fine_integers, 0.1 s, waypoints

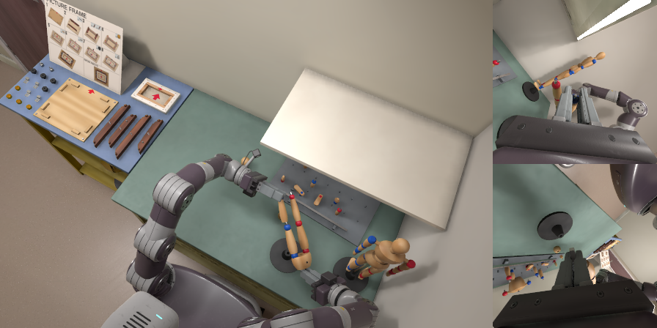R 301 -237 156, 23 74 -63, -75 55 37, 7. L 452 -60 261, -6 -99 11, -59 12 80, 16. Base. Camera 57 -154 1284, 39 21 -90, 49 -87 0
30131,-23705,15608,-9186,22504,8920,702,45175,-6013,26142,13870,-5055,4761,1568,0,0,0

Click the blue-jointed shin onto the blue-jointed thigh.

30105,-23657,15672,-9182,22456,8937,22,44713,-6465,25848,13869,-5055,4740,0,0,50,1
